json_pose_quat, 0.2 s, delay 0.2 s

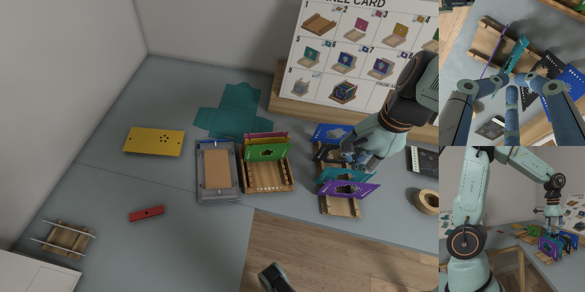R 215 -311 136, 1 0 -100, 75 -67 1, 9, tips 0 -13 147, 11 6 147, -11 6 147. Base. Camera 168 127 638, 45 -32 -83, -58 -81 0
{"arm": {"position": [0.215, -0.311, 0.136], "rotation": [0.002, 0.913, 0.408, 0.004], "gripper": 0.009, "thumb": [0.000, -0.013, 0.147], "index": [0.011, 0.006, 0.147], "middle": [-0.011, 0.006, 0.147]}, "base": [0.000, 0.000, 0.000]}

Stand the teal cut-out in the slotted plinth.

{"arm": {"position": [0.210, -0.313, 0.133], "rotation": [0.002, 0.913, 0.408, 0.000], "gripper": 0.010}}
